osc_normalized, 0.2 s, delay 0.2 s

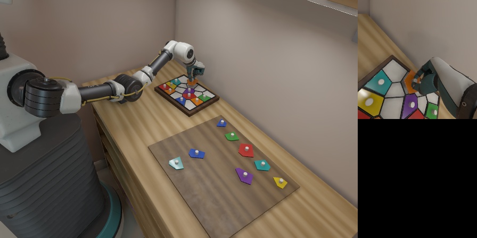R 750 -313 70, 0 0 -100, 99 -16 0, 3, tips 15 33 125, 16 57 126, 7 43 69, -10 41 61, -22 40 55. Base. Camera -219 -815 772, 63 37 -68, 54 -84 4

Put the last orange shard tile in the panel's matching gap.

[0.002, -0.007, -0.002, 0.000, 0.000, 0.000, 1.00, 0.000, 0.000, 0.000, 0.000, 0.000, 0.000, 0.000, 0.000, 0.000, 0.000, 0.000, 0.000, 0.000, 0.000, 0.000, 0.000, 0.000, 0.000]
